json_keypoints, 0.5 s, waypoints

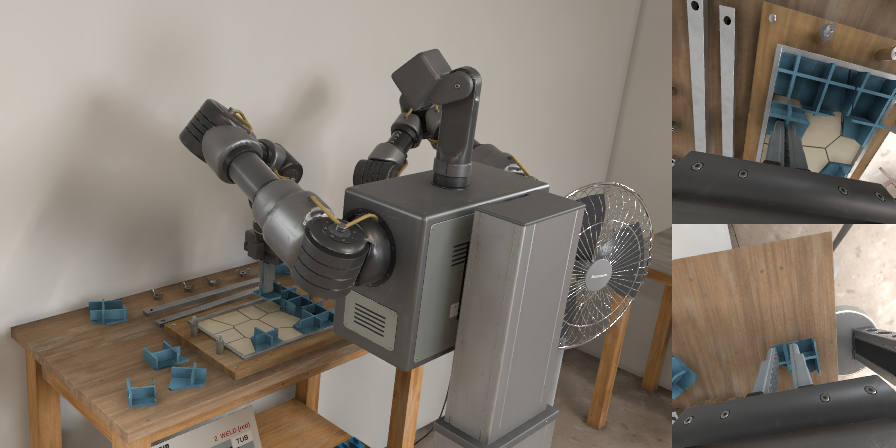R 373 -218 50, 2 -17 -98, -100 -9 0, 17. L 504 13 71, -1 0 -100, -100 1 1, 3. Base. Camera -739 1078 808, 66 -67 -33, -69 -72 8
{"right": {"points": [370.4, -197.4, 168.7, 391.0, -216.4, 50.5, 354.4, -219.8, 50.4]}, "left": {"points": [504.6, 13.5, 190.7, 492.3, 13.1, 70.8, 515.1, 13.0, 70.6]}, "base": [0.0, 0.0, 0.000]}

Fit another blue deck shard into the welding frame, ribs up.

{"right": {"points": [370.1, -197.5, 155.1, 390.8, -216.6, 37.0, 354.2, -219.9, 36.8]}, "left": {"points": [505.8, 14.4, 182.5, 495.0, 14.0, 62.6, 515.0, 13.9, 62.5]}, "base": [0.2, 0.0, -0.001]}
